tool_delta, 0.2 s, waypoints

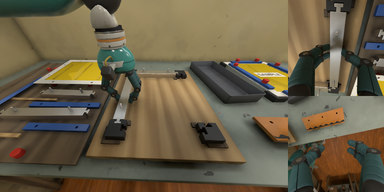R 468 47 50, 0 100 0, 98 0 -19, 59, tips 0 -39 146, 12 38 147, -12 38 147. L -63 204 229, 4 100 -2, -100 4 3, 24, tips 0 20 144, 12 -20 146, -12 -20 145. Base. Head 12 41. Camera 247, 0 66 75, 100 0 0

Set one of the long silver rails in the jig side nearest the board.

R500500500500500500501t500499500i500501500m500501500 L500500501500500500486t500493497i500506498m500507498 B500500500 E500500
